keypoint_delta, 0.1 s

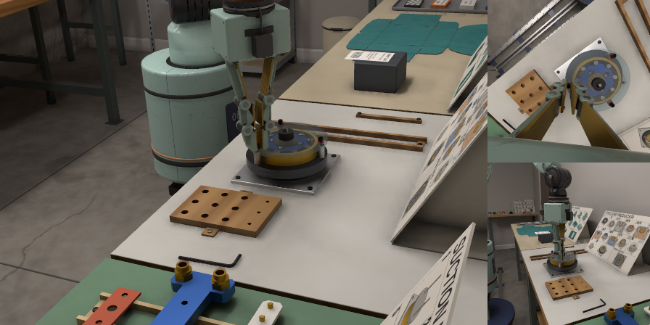R -7 498 1141, 0 100 0, 93 0 38, 8. Base. Camera 1413, -3 43 90, 100 6 0

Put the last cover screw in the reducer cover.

R500500500486500494514500506 B500500500
